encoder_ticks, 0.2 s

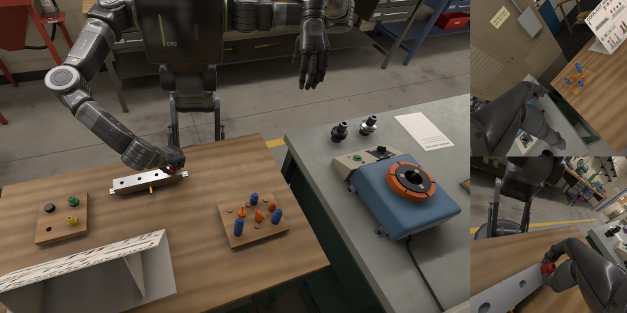R joints 74 20 -91 68 -65 82 83, 425 -48 897, -1 -1 -100, -78 62 0, 18, tips 10 30 123, 25 60 125, 6 66 126, -10 43 56, -22 42 51. L joints 105 86 -65 128 91 -93 41, 334 350 1224, 0 0 -100, -100 0 0, 96, tips 15 12 123, 21 -106 124, 4 -106 125, -13 -107 122, -28 -104 102. Torso joints 362. Base. Camera 967 98 1640, -62 9 -78, 7 100 6
2890,2272,1017,2827,1313,2985,2988,18,10,30,123,25,60,125,6,66,126,-10,43,56,-22,42,51,3246,3029,1306,3499,3080,989,2515,96,15,12,123,21,-106,124,4,-106,125,-13,-107,122,-28,-104,102,362,0,0,2048

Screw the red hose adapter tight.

2888,2273,1021,2826,1314,2971,3000,3,21,45,118,23,55,123,5,54,121,-10,43,56,-21,41,51,3245,3029,1305,3498,3079,989,2513,96,15,12,123,21,-106,124,4,-106,125,-13,-107,122,-28,-104,102,362,0,0,2048
